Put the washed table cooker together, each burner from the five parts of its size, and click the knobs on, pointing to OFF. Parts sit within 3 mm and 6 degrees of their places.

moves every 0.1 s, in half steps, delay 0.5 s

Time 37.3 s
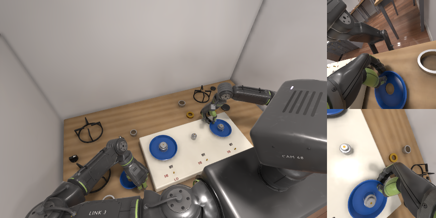C548 R571680390537588471430547554005t514537623i523557624m506557624r490543556l478542551e647629381 L476694311500600501421499562013t515467624i524440625m506439625r490459566l478461560e435621264

Ri501505502 Lt501491497i499506498m500505498
Lt503474488i497515494m499514493r500500498l501500498
Lt506461475i495523489m498521488r500500497
Ri501506502 Lt507458471i494525487m498523486l501500497
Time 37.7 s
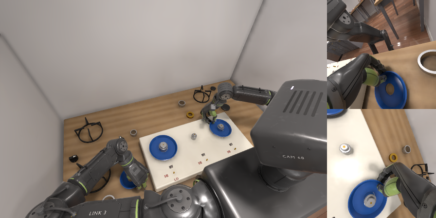C548 R571680390537588472430547554006t514537623i523558624m506558624r490543556l478542551e647629381 L476694311500600501421499562006t515463625i524443626m506443626r490459566l478461560e435621264

Li494525487r500500497
Lt507461474m498524486r500500497l501500497
hold
Ri501507502 Lr500500497l500500498
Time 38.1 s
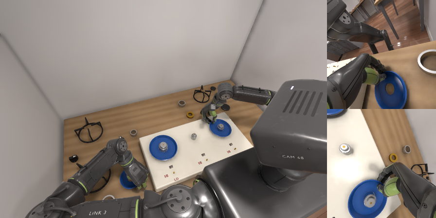C548 R571680390537588472430547554006t514537623i523558624m506558623r490543556l478542551e647629381 L476694311500600501421499562001t515459625i524443626m507443625r490459566l478461560e435621264

Li494525487l500500498
hold
R502500500 L502496500m499523485r500499497l500499498
R500498500 L502480500
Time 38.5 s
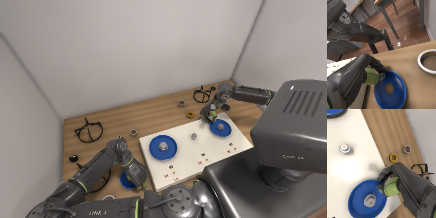C548 R571680390537588472430547554006t514537623i523558624m506558623r490543556l478542551e647629381 L476694311499600501421499562000t515456623i524445625m506444625r490460562l479461556e435621264

R498494500 L502458500
R497488503 L502434500
R495482505i501505501 L504418499m499522486r499499499l500499499
R489478513500500502500t500498501i500499500m500500501r500500501l500500501 L511418502500502500500e498474499
R479476525503500505500t500491501i500502499m500508501r500500503 L523426509502506501500
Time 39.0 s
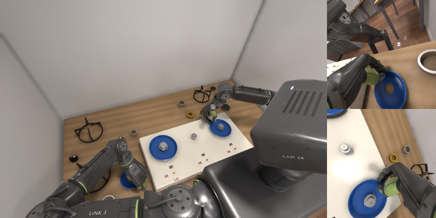C548 R571680390537588471430547554006t514537623i523558624m506558623r490543556l478542551e647629381 L476694311500600501421499562000t514456623i523445625m506444625r490460558l479460553e435621264

R464480550507500511500t500479501i499514499m500520501r500499503l501498505 L545436524505508505500
R451486569511500514500t501473501i500523500m500527502r500498506l500499503 L566442536506510507500
R443494579515500519500i500520500m500521501r500499504l501497504 L579450545508514506500
R440498584518502523500t500488500i500511500r500500504l501498503 L586460550510518508500
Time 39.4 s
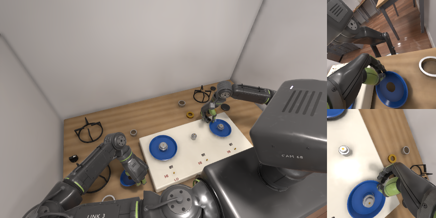C548 R570678391537588471430547554009t514537623i524564626m506558623r490543556l478542551e645628381 L476681311500600501421499562000t514457623i523446625m506446624r490459557l479460552e435618261

R442504584521502526500r500500503e470510505 L592468548513520509500
R442508584523500527500l500500502e474514502 L594472548514522509500
R441514582521500526500t500499500m500501500r500500502e464520502 L594478548517524510500
R441520580518500523500r500500502e451522503 L592484548519524510500
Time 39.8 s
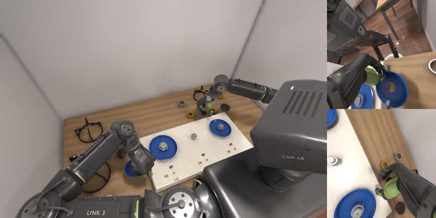C548 R564674399532591474428541555032t514523624i524572625m506571625r490542559l478540554e640627384 L483669315497600504424495565000t515457623i523446625m506446624r490458556l478459551e434615269

R447528570514500517500l500501501e449520502 L592488550518524508500
R458532555509502512500r500499501 L592494548516522506500
R471532536506502507500 L592498548515520505500e580486594
R486526518 L592504548513518503500e583488583
